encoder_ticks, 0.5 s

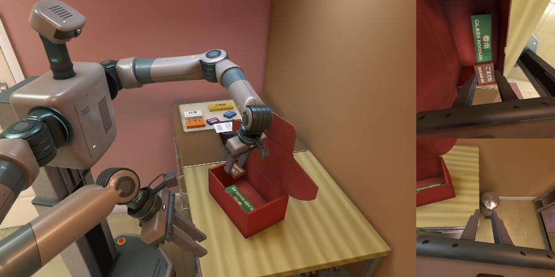R joints 90 78 -83 137 -114 69 -129, 551 -351 1151, 60 13 -79, 21 -98 0, 30. L joints 99 5 -102 73 -71 101 20, 602 16 1099, -24 25 -94, -73 -68 1, 47. Torso joints 809. Base. Camera 651 -756 1745, -15 81 -56, 99 17 -2
3071,2936,1102,3605,751,2837,584,30,3173,2108,888,2881,1238,3198,2270,47,809,0,0,2048

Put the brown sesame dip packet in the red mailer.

3072,2934,1102,3607,751,2839,586,30,3150,1944,878,2585,1205,3234,2091,44,809,0,0,2048
